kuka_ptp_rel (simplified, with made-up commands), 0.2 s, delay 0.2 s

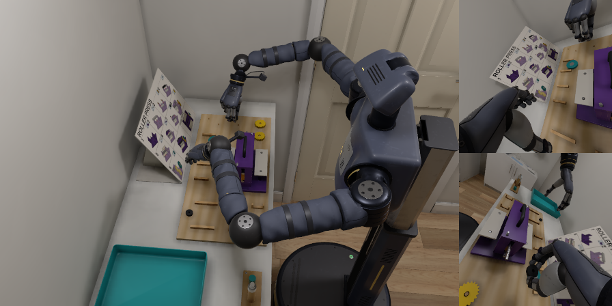R joints 83 63 -93 81 123 -64 -69, 539 -332 965, -2 0 -100, 24 97 -1, 19, tips 15 29 124, 24 63 126, 6 62 126, -10 43 56, -22 41 51. L joints 83 26 -87 94 64 -59 35, 581 -5 1008, 0 0 -100, -78 62 0, 86, tips 15 4 124, 21 -97 126, 4 -97 125, -13 -97 122, -28 -98 105. Torso joints 739. Base. Camera 293 947 2147, 14 -67 -73, -98 -20 0

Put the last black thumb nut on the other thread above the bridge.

R: PTP_REL {A1 0.54, A2 0.67, A3 1.05, A4 7.31, A5 -0.68, A6 -2.35, A7 -0.37}
R: GRIP(4.8)
L: PTP_REL {A1 -4.93, A2 -0.32, A3 2.54, A4 -9.87, A5 10.80, A6 0.75, A7 -25.00}
